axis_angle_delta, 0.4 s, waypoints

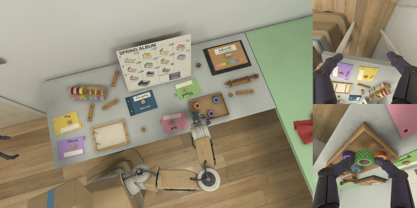R 170 -725 61, 27 -43 -86, 87 49 2, 36, tips 0 -27 146, 0 26 146. L 485 293 127, 3 -23 -97, 100 10 1, 94, tips 0 56 146, 0 -55 147. Base. Camera 95 -374 1264, 21 -12 -97, -46 -89 1

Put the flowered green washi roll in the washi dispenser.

right position: 0.8 9.6 3.3; rotation: 0.84 -0.43 -0.33 16.1; gripper: 2.1; thumb: 0.0 1.4 -0.4; index: 0.0 -1.8 -0.6
left position: 0.0 0.0 0.0; rotation: -0.99 -0.14 -0.06 0.1; gripper: 9.4; thumb: 0.0 0.1 0.0; index: 0.0 -0.1 0.0
